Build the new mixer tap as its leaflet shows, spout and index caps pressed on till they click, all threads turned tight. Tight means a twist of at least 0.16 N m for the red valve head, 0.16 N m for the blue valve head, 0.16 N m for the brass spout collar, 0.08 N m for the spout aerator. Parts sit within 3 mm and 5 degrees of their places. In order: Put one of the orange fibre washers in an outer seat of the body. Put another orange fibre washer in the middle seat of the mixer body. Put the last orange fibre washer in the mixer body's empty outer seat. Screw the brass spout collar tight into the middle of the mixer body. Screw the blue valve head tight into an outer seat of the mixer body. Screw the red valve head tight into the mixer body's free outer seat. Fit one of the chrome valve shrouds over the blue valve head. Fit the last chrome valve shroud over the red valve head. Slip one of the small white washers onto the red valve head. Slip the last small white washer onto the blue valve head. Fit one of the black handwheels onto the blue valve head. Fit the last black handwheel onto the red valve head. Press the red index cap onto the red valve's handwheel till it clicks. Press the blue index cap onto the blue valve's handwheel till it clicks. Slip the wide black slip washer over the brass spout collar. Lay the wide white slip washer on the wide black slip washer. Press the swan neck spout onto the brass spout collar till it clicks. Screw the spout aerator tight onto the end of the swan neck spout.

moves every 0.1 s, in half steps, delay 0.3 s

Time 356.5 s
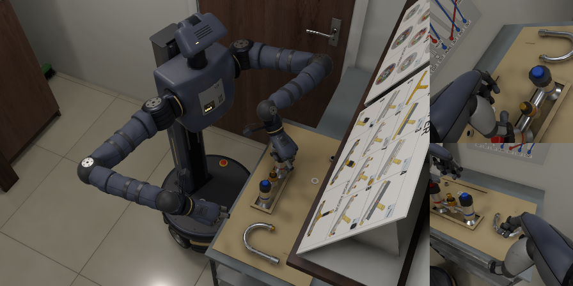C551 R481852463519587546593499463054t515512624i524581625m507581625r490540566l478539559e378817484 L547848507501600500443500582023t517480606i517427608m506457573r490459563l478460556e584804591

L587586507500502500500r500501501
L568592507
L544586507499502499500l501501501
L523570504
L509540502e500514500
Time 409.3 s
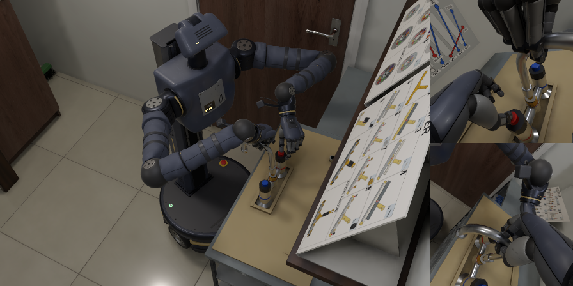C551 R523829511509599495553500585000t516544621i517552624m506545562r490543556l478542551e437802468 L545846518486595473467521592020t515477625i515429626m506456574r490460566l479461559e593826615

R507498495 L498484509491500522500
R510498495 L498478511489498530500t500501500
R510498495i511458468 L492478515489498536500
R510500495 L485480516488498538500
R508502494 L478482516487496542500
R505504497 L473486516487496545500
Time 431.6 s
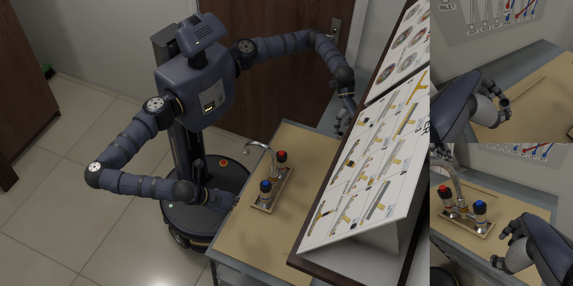C551 R492852473516587547595500469020t515522624i515572625m506543574r490541566l479540559e384817479 L600849540459582460430501572011t515471624i515437626m506455563r490457556l478458551e588827656

L492492504 B453501469
L494496501 B445502464
B439502461
R498498503 B436502459
R498498503 B436502459
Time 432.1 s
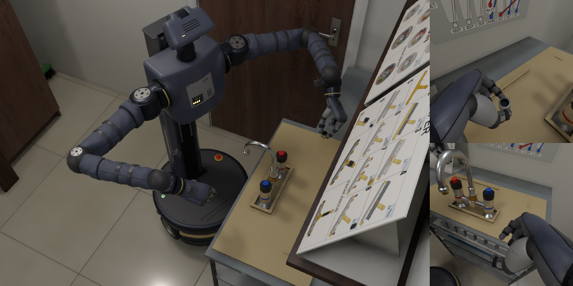C551 R465852487520587546592500460020t515522624i515572625m506543574r490541566l479540559e359817503 L580849543456582464438500578011t515471624i515437626m506455563r490457556l478458551e579827658

B437503458
B441502461
B447502467
B455502472
B465501477
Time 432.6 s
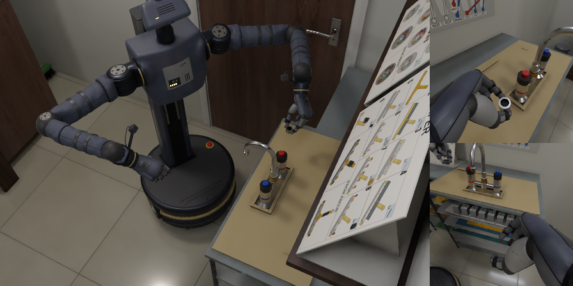C551 R425851514527587542584500446020t515522624i515572625m506543574r490541566l479539559e323817547 L547849551451582471451501587011t515471624i515437626m506455563r490457556l478458551e565827665

B476501487
R506502496 L505502498 B489501494
hold
hold
hold
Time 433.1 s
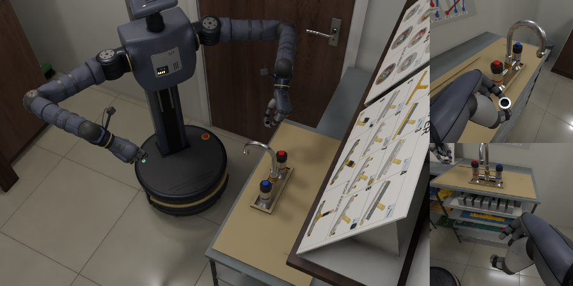C551 R408851530530587539580499440020t515522624i515572625m506543574r490541566l479539559e309817569 L532848558449582475457501590011t515471624i515437626m506455563r490457556l478458551e558827670

hold
R497498503
hold
L501502498
hold
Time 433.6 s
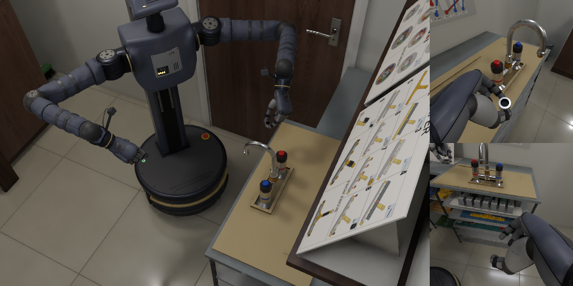C551 R409851529530587540580500440020t515522624i515572625m506543574r490541566l479539559e309817569 L533849558449582475457501590011t515471624i515437626m506455563r490457556l478458551e558827670

hold
L493498480 B500500500
L485500457
L478500439502496501500
L471498429500494500500
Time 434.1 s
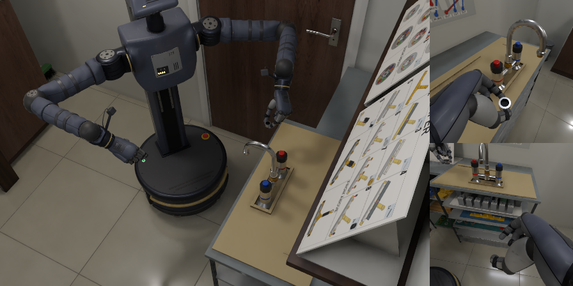C551 R409851529530587540580500440020t515522624i515572625m506543574r490541566l479539559e309817569 L532849556449582475457501590011t515471624i515437626m506455563r490457556l478458551e558827668

L467496428498494499500
L465498429500492500500i502510497
L462498430500490500500
L457498432500492500500i501509497
L453496437500492500500t501491498i501510497e476496432
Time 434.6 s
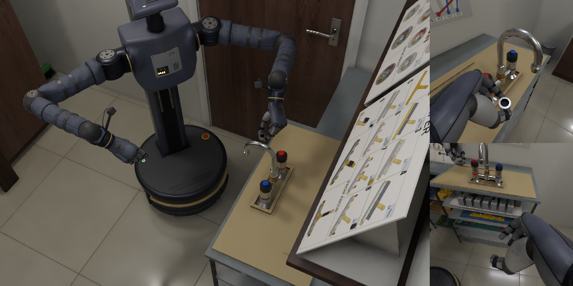C551 R409852529530587540580500440020t515522624i515572625m506543574r490541566l479539559e309817569 L525849537449582473453500588011t515471624i515437626m506455563r490457556l478458551e556829649

L453496441498492499500t501492498i501509497e476492438
L459498453
L468498467
L483498484
L495498496
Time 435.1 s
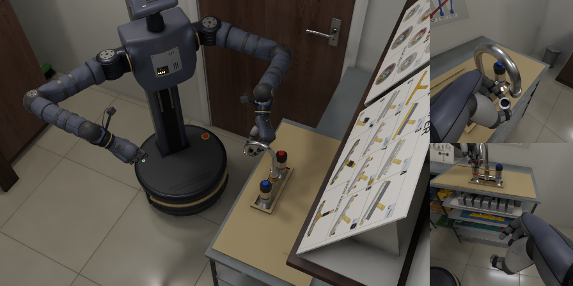C551 R409852529530587540580500440020t515522624i515572625m506543574r490541566l479539559e309817569 L512848520451582470448500585011t516472624i515438625m506455563r490457556l478458551e550829631

hold
hold
L500498500
L500496500
L500492500
